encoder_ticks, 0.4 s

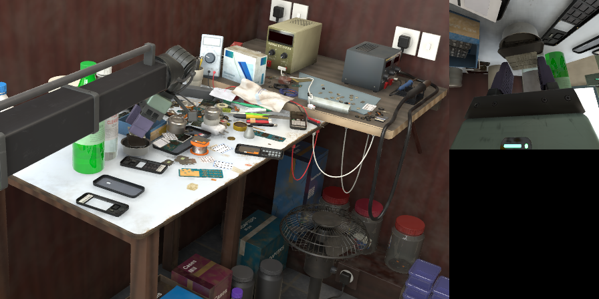R joints -7 226 237 24 -110 -127, 835 172 70, -39 34 -85, -66 -75 0, 46. Torso joints 507. Base. Camera -282 -785 709, 77 48 -42, 56 -82 9
1965,226,237,2326,792,601,46,507,0,0,2048

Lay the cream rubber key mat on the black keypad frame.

1965,227,238,2330,790,602,43,515,0,0,2048
